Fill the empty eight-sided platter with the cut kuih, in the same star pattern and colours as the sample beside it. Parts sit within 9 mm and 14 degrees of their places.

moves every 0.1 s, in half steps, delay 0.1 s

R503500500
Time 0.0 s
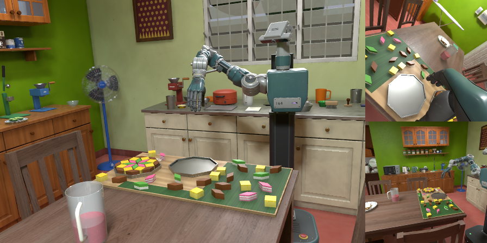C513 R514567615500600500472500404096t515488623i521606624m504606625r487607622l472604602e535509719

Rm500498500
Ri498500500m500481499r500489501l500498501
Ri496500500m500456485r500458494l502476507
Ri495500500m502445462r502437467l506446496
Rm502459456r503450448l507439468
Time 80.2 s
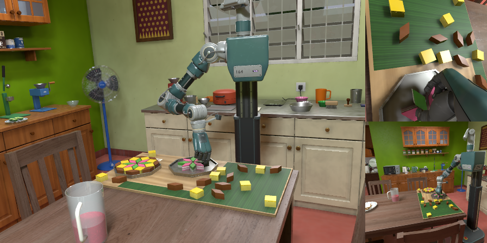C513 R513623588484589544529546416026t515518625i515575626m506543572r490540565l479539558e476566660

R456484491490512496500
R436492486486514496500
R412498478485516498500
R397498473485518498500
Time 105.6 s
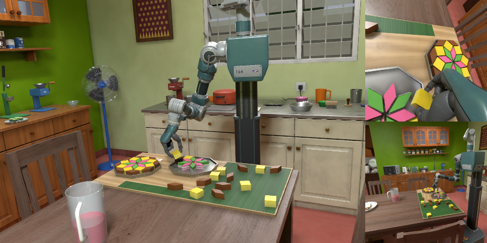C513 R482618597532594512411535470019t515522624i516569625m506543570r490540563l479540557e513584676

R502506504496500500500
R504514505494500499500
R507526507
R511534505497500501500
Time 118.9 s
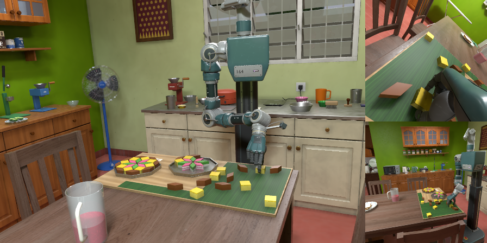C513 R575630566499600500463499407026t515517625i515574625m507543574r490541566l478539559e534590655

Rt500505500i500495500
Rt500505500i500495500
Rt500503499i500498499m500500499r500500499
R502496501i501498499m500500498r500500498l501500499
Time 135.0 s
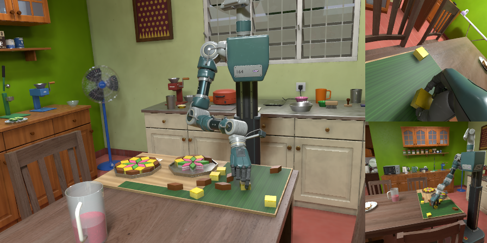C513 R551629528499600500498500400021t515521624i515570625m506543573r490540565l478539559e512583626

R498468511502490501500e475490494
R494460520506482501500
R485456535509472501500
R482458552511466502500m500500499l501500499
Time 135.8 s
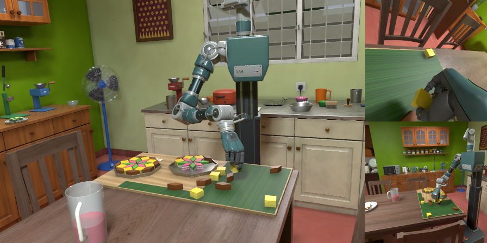C513 R542617547495599510534511407020t515521624i515570625m506543571r490540563l479539557e491576633

R465500594511462505500
R465500594511462505500
R467500595510462506500
R465500594512462507500
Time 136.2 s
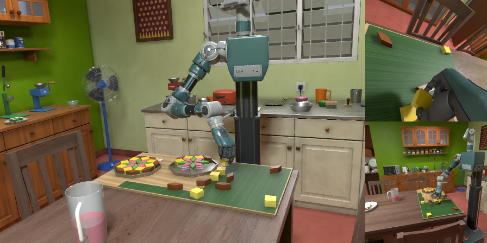C513 R535616566488598515556519420020t515521624i515569625m506543571r490540563l479539557e479568644

R465500594511462509500
R466500592509462508500
R469502591509462508500
R470502585509462508500
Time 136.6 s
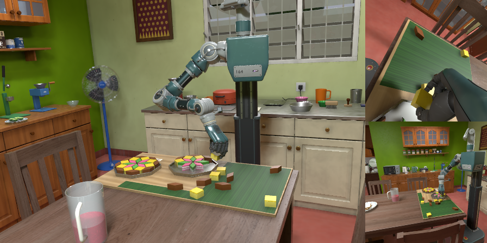C513 R528616582479596517572526436020t515521624i515569625m506543571r490540563l479539557e471561651

R477506566508464510500
R487508544506466509500
R495508523505478508500
R499502509502490504500
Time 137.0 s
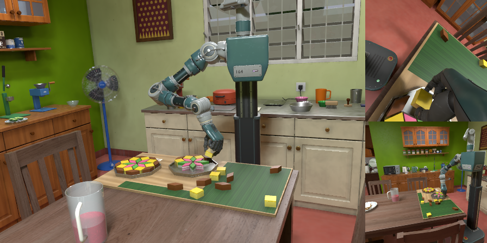C513 R523618594469594515584534457020t515521624i515569625m506543571r490540563l479539557e465553656

hold
hold
hold
R497506501
R494514501
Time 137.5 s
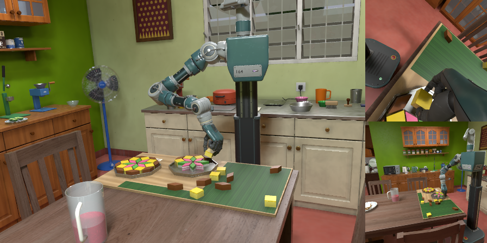C513 R523618595469594515584535458020t515521624i515569625m506543571r490540563l479539557e465553656

R490526505
R490534508
R491534506
R494526506
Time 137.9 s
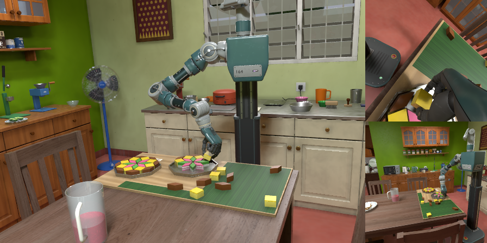C513 R521624595469594515584535458020t515521624i515569625m506543571r490540563l479539557e465553658

R498514503500500500500
hold
hold
hold
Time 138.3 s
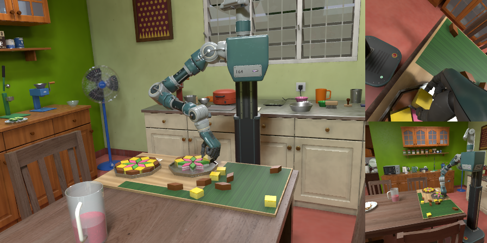C513 R520626596469594516584535458020t515521624i515569625m506543571r490540563l479539557e465553658

R502500501t500501500i500499500
R500502500t501500500i500499500
Rt500499500i500501500
Rt500498500i500502500
Rt500497500i500503500
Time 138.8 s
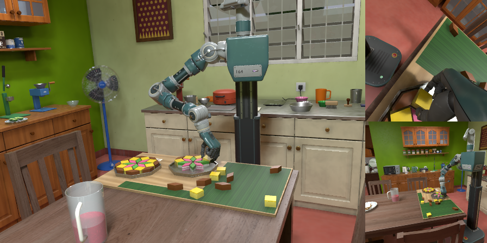C513 R519627596469594516584535458021t515521624i515570625m506543571r490540563l479539557e465554658

R503500502i500503500
Ri500503500m500500502r500500501l500500501
Rt500499500i500503500r500500502l500500502
Rm500500503
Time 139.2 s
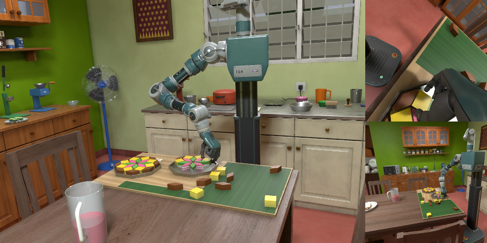C513 R520627596469594515584535458026t515518624i515575625m506543572r490540564l479539558e465554658

R502490501i500502500r500500502
R502474501l500500501
R503464495499504497500
R507470485497510493500
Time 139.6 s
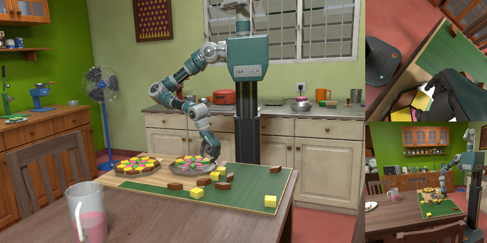C513 R520623596469594516584534457027t515518624i515576625m506543574r490540566l479539559e464552658

R513482468495516490500
R523494448493522489500
R531498425490526486500
R540498407490528486500
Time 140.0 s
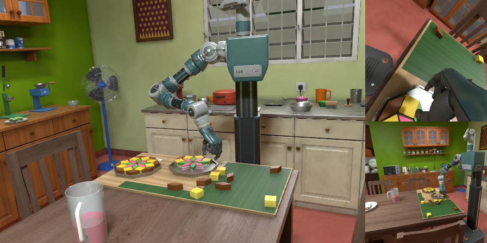C513 R523621588477596515580527447027t515518624i515576625m506543574r490540566l479539559e465554657

R544498393487528487500
R547498388487526487500
R545502391487526487500
R542508399486526489500
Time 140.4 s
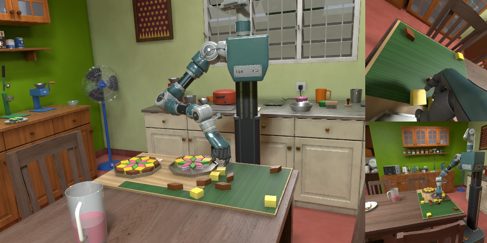C513 R533621564490599510569514429027t515518624i515577625m506543574r490540566l479539559e476566644

R536514416486528489500
R527514439485528490500
R515512465486522492500
R508506486
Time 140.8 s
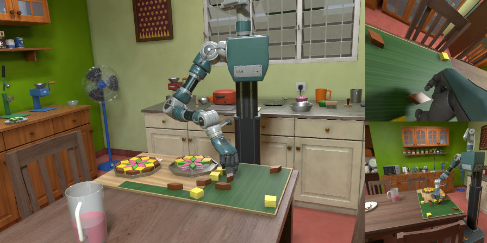C513 R538623550498600503557503418027t515518624i515577625m506543574r490540566l479539559e484572639

hold
hold
hold
R502514501499500502500t500505500i500496500
R499528502
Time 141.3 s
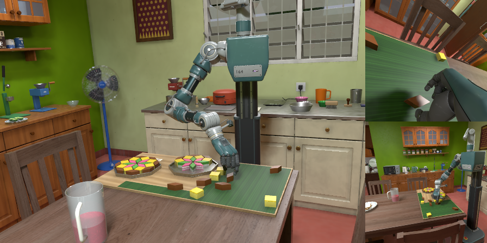C513 R539624549499600500555501417027t515518624i515576625m506543574r490540566l479539559e485573640

R501534503i500496500
R502526501t500504500i500496500
R502516501i500496500
Rt499503500i499496500
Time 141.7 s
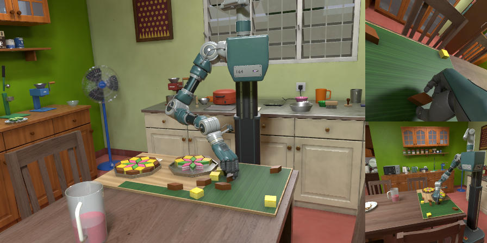C513 R539630549499600500555501417019t516524624i516571625m506543574r490540566l479539559e487574641

Rt499504500i499496500
Ri500496500
Rt500504500i500495500
Rt500504500i500495500
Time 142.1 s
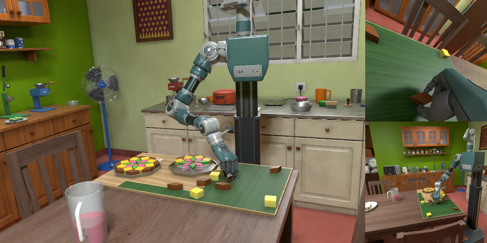C513 R538630549499600500555501417012t515528624i515566626m506543574r490540566l479539559e487574641

R502498501t500501500i500499500
R502494501t500501499i500498499m500500499r500500499l500500499
R502488501m500500498r500500498
R501480503t500504499i500496499l500500498
R495468508502496501500i500497500m500500498
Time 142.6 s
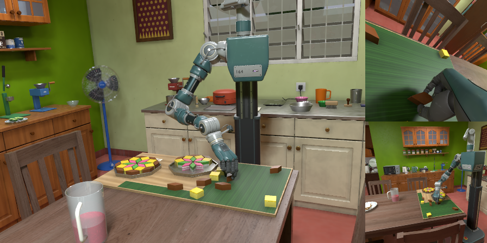C513 R538629549499600500555501417012t515528624i515566625m506543573r490540565l479539559e487574641

R484458514502490501500
R465456525503484502500r499500499
R448458538504482505500
R428466554506480506500
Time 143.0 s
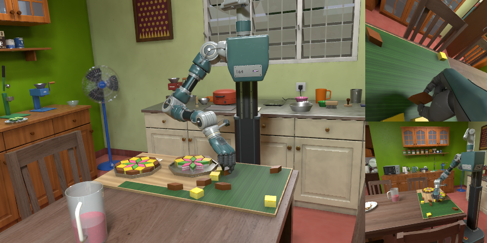C513 R533621553497600502561503421011t515529624i515566626m506543571r490540564l478539557e478568643

R416476563507480504500
R408488568507480504500
R408496568505480503500
R408498568504480505500
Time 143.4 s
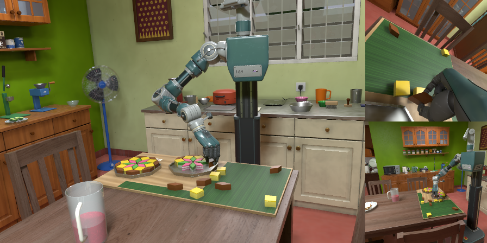C513 R518617563494600505570507429011t515529624i515565626m506543571r490540563l478539557e468558650

R406500566504480505500
R405500568506480506500
R407500569506480506500
R410502564506480506500
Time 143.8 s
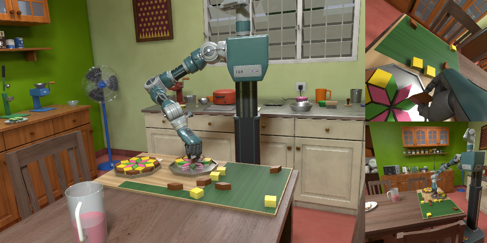C513 R499617577490599506579512440010t515529624i515565626m506543571r490540563l478539557e459543660

R418506559504480505500
R437512548504480505500
R458512533503482507500
R480508516
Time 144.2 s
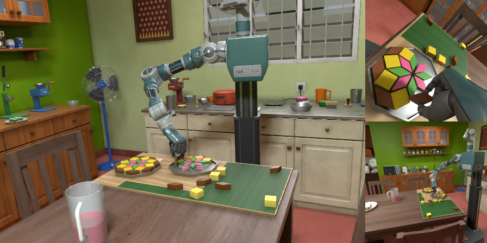C513 R482618589486599508586516451010t515529624i515565626m506543571r490540563l478539557e455532667

R496502507501496503500
R503500502502498501500
hold
hold
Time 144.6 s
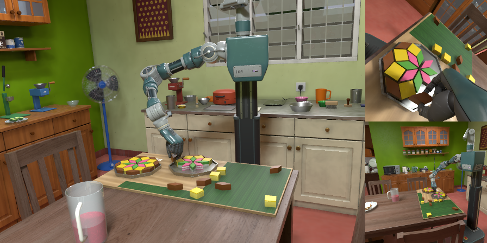C513 R479619591484598508588518456010t515529624i515565626m506543571r490540563l478539557e455531667

R502498501
R499502502
R496508502498500499500
R496520502499500497500
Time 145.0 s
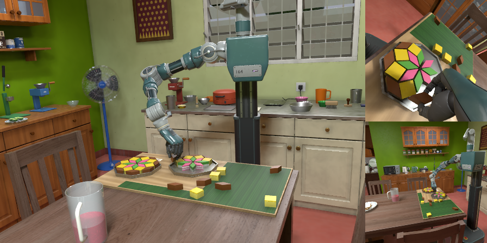C513 R479620591484598508588518456010t515529624i515565626m506543571r490540563l478539557e455532667

R498530503
R498534503
R501528503
R502518501
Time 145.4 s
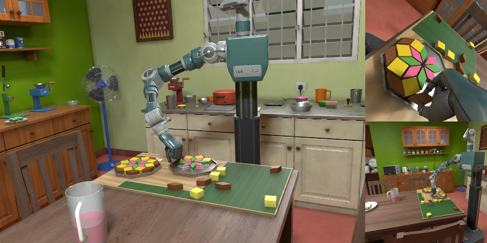C513 R478626591485599508588517456010t515529624i515565626m506543571r490540563l478539557e456535666

R502508501
hold
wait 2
R502500501t500501500i500498500
R502502501t500499500i500500501
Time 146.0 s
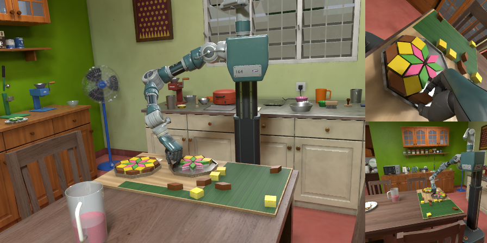C513 R478628591485599508588517456010t515529624i515565626m506543571r490540563l478539557e457537666

Ri500501500
R503500502t500498500i500502499
R503498502t500498500i500503499
R503494502t500497500i500503500
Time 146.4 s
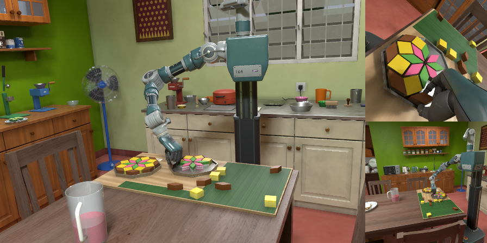C513 R478628591485599508588517456012t514528624i515566626m506543571r490540563l478539557e457537666

R502480501t500492500i500508500m500500501r500500501l500500501
R504466500t501491500i500509500m500500502r500500502
R513462499i500506500l500500502
R524470496498504499500m500500502l501500501
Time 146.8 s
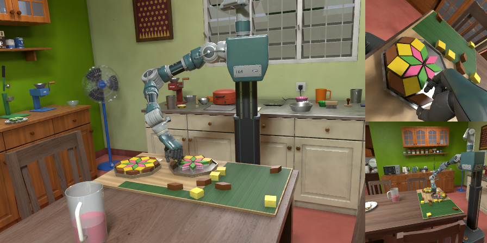C513 R478624591485599508588517456025t515519624i515575626m506543573r490540565l478539558e456533667

R544482490499506497500r500500501l501500501
R563492485498506496500
R588498480498506496500
R605500476498506496500
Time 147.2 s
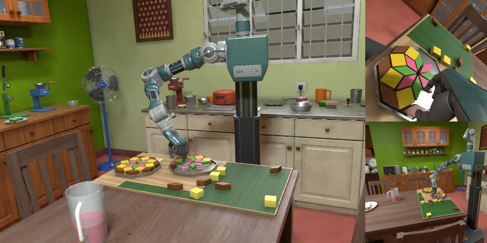C513 R487621589487599507587515453028t515517624i515576626m506543574r490540566l479539559e456536665

R613498474498508496500
R613498474498508496500
R613498474497508498500
R613498474497506498500
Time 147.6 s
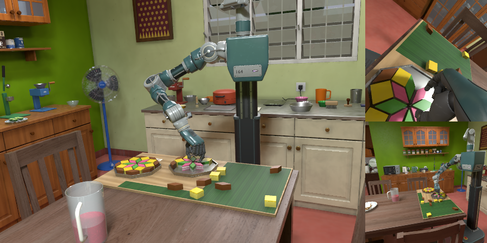C513 R506621584489599507585513449028t515517624i515576626m506543574r490540566l479539559e460545662

R613498474498506496500
R610500475498506496500
R611500473498508496500
R611498473495508497500
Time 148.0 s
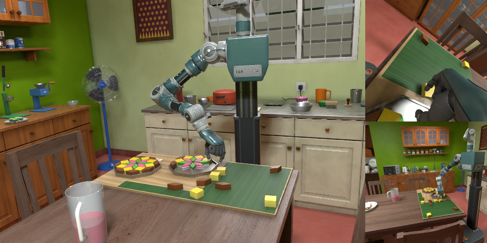C513 R531621578492600505583510445028t515517624i515576626m506543574r490540566l479539559e471562653

R613498474496506495500
R612498476497506498500
R611500473498508496500
R611500473497508498500
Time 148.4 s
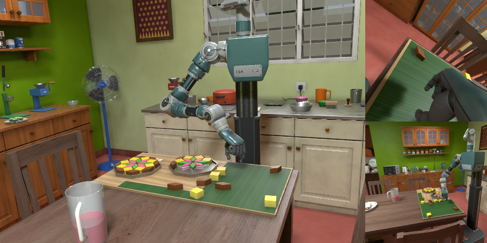C513 R554621572494600504580507441028t515517624i515576626m506543574r490540566l479539559e486574644

R611500473498506496500
R612500476497506498500
R608506475495508497500
R599512477495508497500
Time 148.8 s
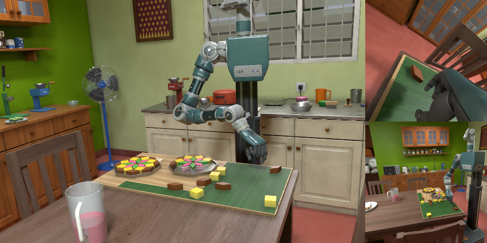C513 R573621567496600502578505437028t515517624i515576626m506543574r490540566l479539559e499581638

R577514482498506496500
R552514488498506496500
R527510495
R512504500
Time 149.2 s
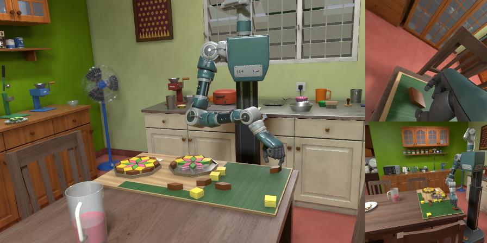C513 R590624563499600500574501433028t515517624i515576626m506543574r490540566l479539559e513585634

hold
hold
R499516502t500503500i500496499
R499530502t500505500i500494499
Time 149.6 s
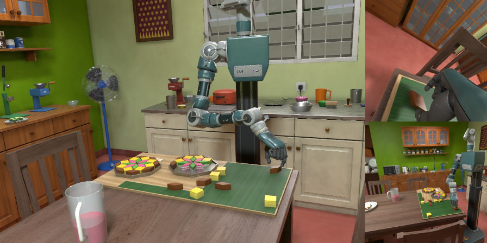C513 R590624563499600500574501433028t515517624i515576626m506543574r490540566l479539559e513585634

R499534502i500495500
R502526501t500504500i500496500
Rt500504500i500496500
R502506501i500496500
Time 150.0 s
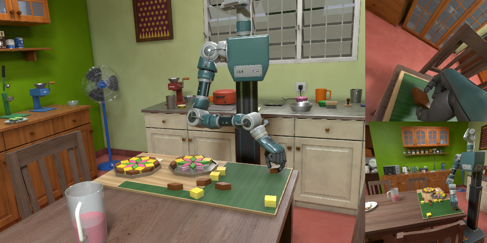C513 R590630563499600500574501433020t515522624i515571625m506543574r490540566l479539559e513585635

Rt500504500i500496500
R502500501t500504500i500496500
Rt500504500i500496500
Rt500504500i500496500
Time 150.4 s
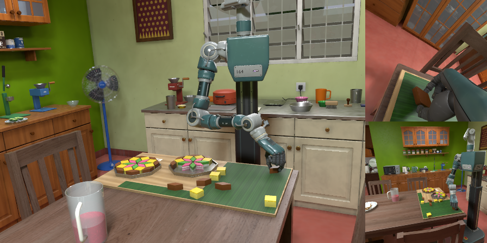C513 R590630563499600500574501433013t516527624i515566625m506543574r490540566l479539559e513586636

R502498501t500501500i500498500
R502496501i500499499m500501499r500500499l500500499
R502488501m500501498r500500498l500500498
R500480500499498502500t500504499i500497499
R492468505498490499500m500500498
